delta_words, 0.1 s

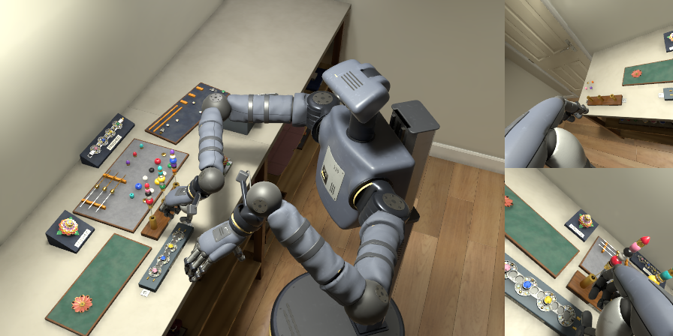R -216 1322 1147, -4 100 1, -95 -4 31, 8, tips 18 30 107, 18 64 107, 6 43 74, -10 40 66, -21 39 60. L -73 1047 782, 0 100 0, 96 0 28, 96, tips 15 12 123, 21 -106 124, 4 -106 125, -13 -107 122, -28 -104 102. Base. Camera 1420, 1 69 72, 100 -1 0

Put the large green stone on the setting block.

R right 17 up 34 away 37 ccw 4t500500501i500500500m500500500r500500500l500500500 L right 0 tipaway 0 B500500500
